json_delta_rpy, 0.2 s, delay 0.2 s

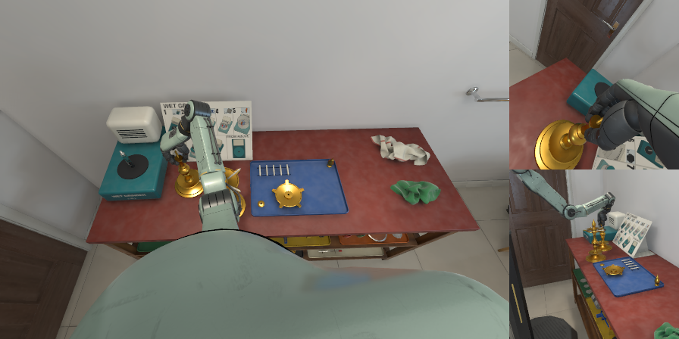R 704 45 204, -1 0 -100, 33 95 0, 10, tips 19 40 148, 31 68 150, 8 71 149, -14 52 68. Base. Head -23 57. Camera 95 -28 939, 50 -22 -84, -40 -92 0

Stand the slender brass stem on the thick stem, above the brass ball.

{"arm": {"position": {"x": 0.4, "y": -0.8, "z": -0.1}, "rotation": {"roll": -0.1, "pitch": -0.4, "yaw": -16.5}, "grip": 0.00}}
